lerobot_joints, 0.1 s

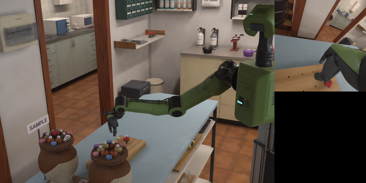R joints 32 38 62 -85 69, 531 -574 919, 3 4 -100, 6 -100 -4, 22, tips 15 21 124, 15 72 125, 6 44 74, -10 40 66. Torso joints 762. Base. Camera 979 1012 1734, -33 -88 -33, -93 36 -3
{"j1.pos": 32.3, "j2.pos": 38.3, "j3.pos": 62.4, "j4.pos": -85.3, "j5.pos": 68.7, "grip.pos": 23, "thumb_x.pos": 14.8, "thumb_y.pos": 21.5, "thumb_z.pos": 124.1, "index_x.pos": 15.0, "index_y.pos": 72.2, "index_z.pos": 125.3, "middle_x.pos": 5.8, "middle_y.pos": 43.9, "middle_z.pos": 74.2, "ring_x.pos": -9.8, "ring_y.pos": 40.2, "ring_z.pos": 65.8, "t1.pos": 761.6, "forward.pos": 0.0, "left.pos": 0.0, "turn_left.pos": 0.0}

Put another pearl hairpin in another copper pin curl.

{"j1.pos": 29.7, "j2.pos": 40.6, "j3.pos": 58.9, "j4.pos": -83.2, "j5.pos": 72.7, "grip.pos": 22, "thumb_x.pos": 15.0, "thumb_y.pos": 21.5, "thumb_z.pos": 124.1, "index_x.pos": 15.3, "index_y.pos": 72.6, "index_z.pos": 125.2, "middle_x.pos": 5.7, "middle_y.pos": 43.9, "middle_z.pos": 74.4, "ring_x.pos": -9.8, "ring_y.pos": 40.5, "ring_z.pos": 65.0, "t1.pos": 761.6, "forward.pos": 0.0, "left.pos": 0.0, "turn_left.pos": 0.0}
